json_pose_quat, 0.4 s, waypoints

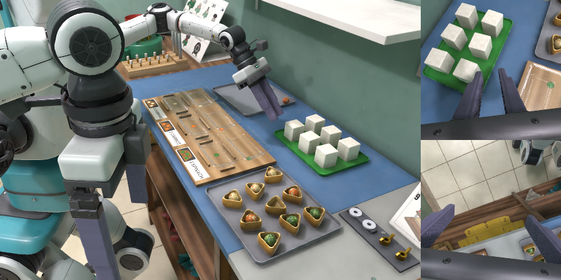R 342 -376 262, 0 0 -100, 0 100 0, 128. L 597 247 102, 53 -32 -79, -51 -86 0, 28. Base. Camera 485 -688 616, -8 83 -55, 100 8 -1
{"right": {"position": [0.342, -0.376, 0.262], "rotation": [0.000, 0.001, 1.000, 0.001], "gripper": 0.128}, "left": {"position": [0.597, 0.247, 0.102], "rotation": [0.088, 0.911, -0.250, 0.316], "gripper": 0.028}, "base": [0.000, 0.000, 0.000]}

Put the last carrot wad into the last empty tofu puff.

{"right": {"rotation": [0.000, 0.001, 1.000, 0.000]}, "left": {"position": [0.628, 0.397, 0.101], "rotation": [0.094, 0.902, -0.247, 0.342]}}
